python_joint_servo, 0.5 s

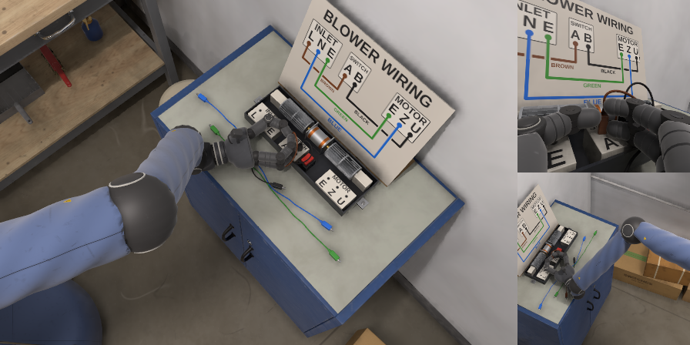R joints 79 26 -138 72 -39 -87 -93, 1000 -470 60, 79 -61 4, -61 -79 7, 4, tips 0 -15 158, 15 9 160, -15 14 161. Torso joints 901. Base. Camera 536 -736 1184, 28 23 -93, 64 -77 0
arm.servo_j([1.387, 0.458, -2.400, 1.250, -0.680, -1.525, -1.616])
arm.gripper.move(0.004)
arm.move_thumb(0.000, -0.015, 0.158)
arm.move_index(0.015, 0.009, 0.160)
arm.move_middle(-0.015, 0.014, 0.161)
torso.move(0.901)
base.move(0.000, 0.000, 0.000)

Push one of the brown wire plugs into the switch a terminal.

arm.servo_j([1.388, 0.462, -2.396, 1.256, -0.683, -1.534, -1.615])
arm.gripper.move(0.009)
arm.move_thumb(0.000, -0.019, 0.159)
arm.move_index(0.015, 0.016, 0.161)
arm.move_middle(-0.015, 0.018, 0.160)
